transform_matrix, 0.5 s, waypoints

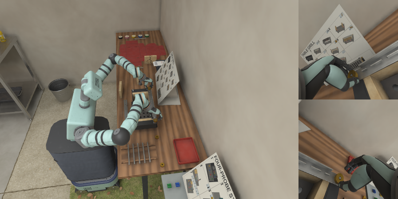R 576 -111 1019, 0 0 -100, 95 -31 0, 33, tips 12 17 105, 20 62 105, 5 62 105. L 575 234 991, 0 0 -100, -96 -28 0, 15, tips 21 -22 104, 20 -53 106, 4 -46 104. Base. Camera 432 -904 2026, 9 69 -72, 99 -13 0
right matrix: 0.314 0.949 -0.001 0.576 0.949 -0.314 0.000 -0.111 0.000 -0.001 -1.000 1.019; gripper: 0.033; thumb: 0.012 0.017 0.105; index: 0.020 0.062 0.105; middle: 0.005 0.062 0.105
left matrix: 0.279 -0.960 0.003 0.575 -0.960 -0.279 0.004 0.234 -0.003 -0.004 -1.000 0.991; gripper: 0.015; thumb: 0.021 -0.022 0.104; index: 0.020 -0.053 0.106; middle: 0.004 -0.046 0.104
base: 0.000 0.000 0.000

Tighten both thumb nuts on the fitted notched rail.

right matrix: 0.314 0.949 -0.001 0.576 0.949 -0.314 0.002 -0.111 0.002 -0.002 -1.000 1.019; thumb: 0.013 0.017 0.105
left matrix: 0.196 -0.981 0.003 0.575 -0.981 -0.196 0.002 0.231 -0.002 -0.003 -1.000 0.991; gripper: 0.000; thumb: 0.008 -0.058 0.084; index: 0.015 -0.027 0.093; middle: 0.004 -0.030 0.093
